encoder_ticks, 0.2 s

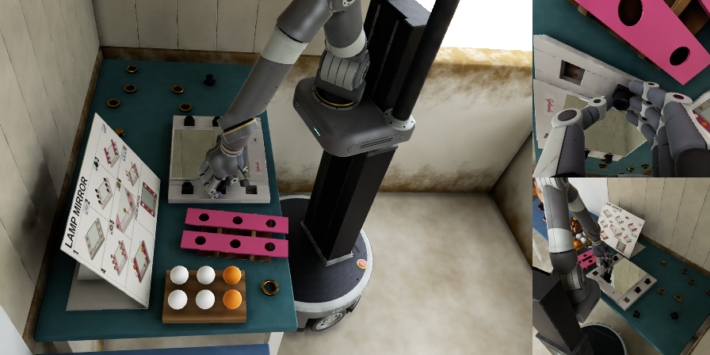R joints -38 29 -22 132 -10 26 11, 441 63 899, 4 -21 -98, 100 9 2, 25, tips 0 -25 176, 30 21 178, 0 24 179, -30 20 177. Torso joints 812. Base. Camera 795 906 1923, -35 -59 -73, -91 41 11
1611,2381,1795,3551,1930,2340,2170,25,0,-25,176,30,21,178,0,24,179,-30,20,177,812,0,0,2048

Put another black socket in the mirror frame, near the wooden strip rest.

1611,2379,1795,3550,1929,2341,2170,33,0,-29,176,30,27,178,0,28,178,-30,25,177,812,0,0,2048
